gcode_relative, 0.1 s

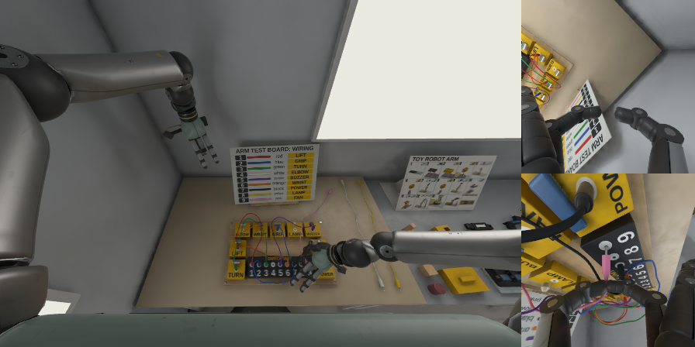R 332 -162 74, 17 51 -84, -92 38 4, 0, tips 0 -10 129, 23 103 129, 0 4 131, -23 103 129. L 659 239 340, 0 -1 -100, 82 57 0, 16, tips 0 18 129, 23 -103 129, 0 -16 131, -23 -103 129. Base. Head 0 49. Camera 134 -1 803, 66 0 -75, 0 -100 0

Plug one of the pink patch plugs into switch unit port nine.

T1 G91 G1 X-2.0 Y-3.0 Z1.3
T2 G91 G1 X0.0 Y0.0 Z0.0 A0.0 B0.0 C0.0 S16.4
